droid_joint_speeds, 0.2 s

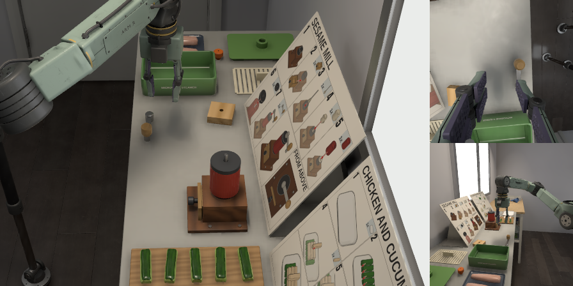R joints 30 115 -73 108 119 -97 151, 595 213 148, 1 -1 -100, -93 -38 0, 42. Torso joints 556. Base. Camera 1185 -740 1006, -32 67 -67, 89 45 2

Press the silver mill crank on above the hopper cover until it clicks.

[-0.19, -0.06, -0.11, 0.47, -0.07, 0.31, 0.37, 0.65, 0.006, 0.000, 0.000, 0.00]
